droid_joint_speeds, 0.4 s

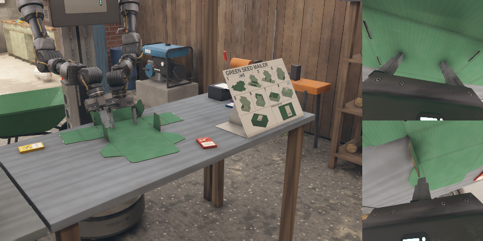R joints 29 -1 -16 63 -10 -64 32, 664 -142 82, 44 8 -89, 7 99 13, 0. L joints 23 -8 -41 62 0 -73 39, 521 -11 17, 25 -2 -97, 7 100 0, 97. Torso joints 928. Base. Camera 1937 -593 574, -79 50 -34, 54 84 -2

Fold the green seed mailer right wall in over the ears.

[0.02, -0.01, -0.07, -0.27, 0.10, 0.27, -0.02, 1.00, 0.00, 0.00, 0.00, 0.00, 0.00, 0.00, 0.00, 0.11, 0.000, 0.000, 0.000, 0.000]
